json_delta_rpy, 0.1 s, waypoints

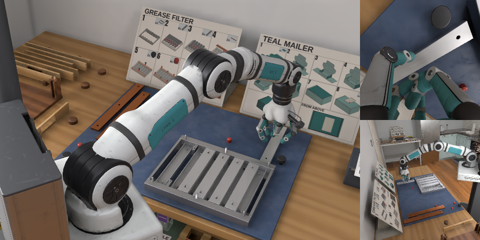R 751 190 851, 1 0 -100, -57 82 -1, 44, tips 0 -28 147, -20 7 92, 17 25 147, -18 25 146, 14 4 119. Base. Camera -183 -720 1833, 42 69 -59, 87 -50 4

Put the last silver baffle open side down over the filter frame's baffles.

{"arm": {"position": {"x": 0.9, "y": 0.5, "z": 0.0}, "rotation": {"roll": 0.0, "pitch": -0.1, "yaw": 0.0}, "grip": 0.27, "thumb": {"thumb_x": 0.0, "thumb_y": -0.1, "thumb_z": 0.0}, "index": {"index_x": 0.1, "index_y": -0.3, "index_z": 0.9}, "middle": {"middle_x": 0.6, "middle_y": 1.1, "middle_z": 0.0}, "ring": {"ring_x": 0.1, "ring_y": 0.4, "ring_z": 0.8}, "little": {"little_x": 2.4, "little_y": 0.9, "little_z": -2.9}}, "base": {"forward": -0.2, "left": 0.2, "turn_left": 0.0}}
